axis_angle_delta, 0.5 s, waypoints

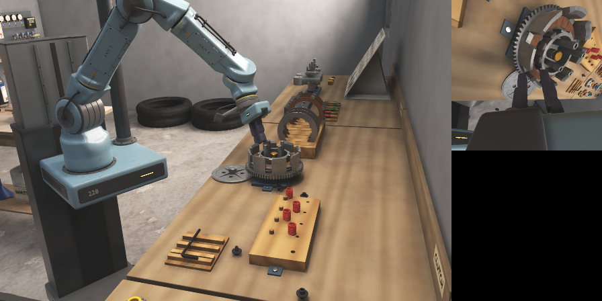R 521 308 82, 48 -11 -87, 85 -20 49, 20. Base. Camera 1305 -438 460, -73 59 -35, 64 77 -5

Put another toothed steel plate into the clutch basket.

position: -0.1 0.0 1.5; rotation: -0.23 -0.95 0.19 0.1
base: 0.0 0.0 0.0
